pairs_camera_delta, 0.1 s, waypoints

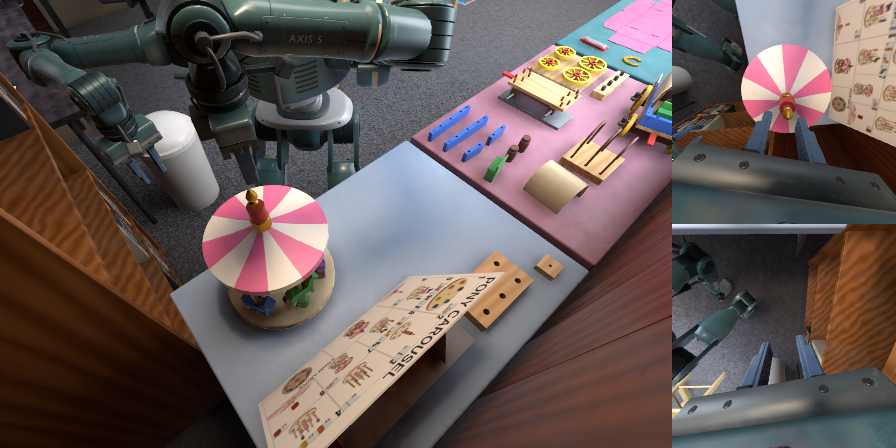R -420 -118 782, 5 55 83, -61 68 -41, 35. L -134 -88 520, 3 56 83, 35 77 -53, 33. Base. Camera 750, -3 -56 -83

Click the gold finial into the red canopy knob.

R: position x=+0 y=-1 z=+0 rotation rx=-0.4 ry=+0.0 rz=-0.1 grip=+1 | L: position x=+14 y=-26 z=+2 rotation rx=-0.1 ry=-0.2 rz=+0.1 | base forward=+0 left=+0 turn_left=+0.0
